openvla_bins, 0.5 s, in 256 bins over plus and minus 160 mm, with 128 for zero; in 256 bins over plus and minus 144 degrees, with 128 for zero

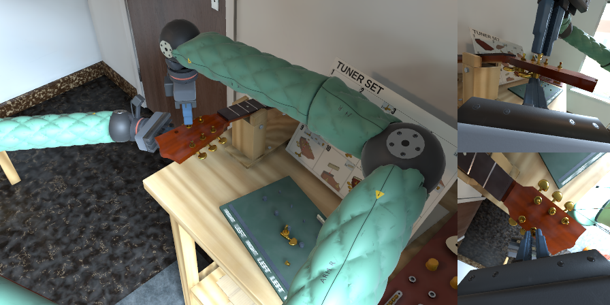R -99 -86 1041, 1 70 71, 9 71 -70, 9. L -107 -41 1092, 90 15 -40, -40 66 -64, 0. Base. Camera 1719, -1 -70 -71

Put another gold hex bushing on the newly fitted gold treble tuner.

128 132 133 127 94 94 0 128 128 127 128 128 128 0 128 128 128
